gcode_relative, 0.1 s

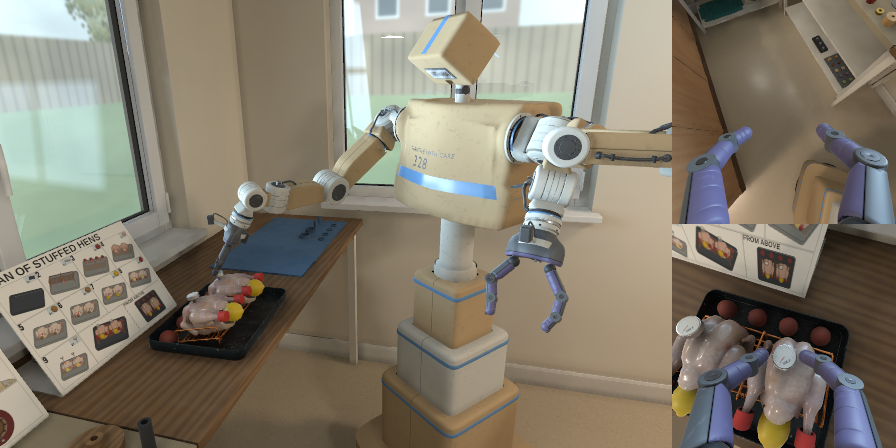R 630 -321 140, 44 -21 -87, -51 -86 -6, 35, tips 0 -26 146, 0 25 147. L 360 462 263, 52 18 -84, 33 -95 0, 75, tips 0 46 146, 0 -46 147. Base. Camera 976 865 659, -51 -80 -32, -84 54 -3

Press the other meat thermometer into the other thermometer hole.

T1 G91 G1 X0.5 Y0.1 Z1.7 A0.0 B0.0 C0.0 S35.9
T1 M100 (thumb) 0.0 -1.3 0.0
T2 G91 G1 X0.0 Y0.0 Z0.0 A0.0 B0.0 C0.0 S75.6
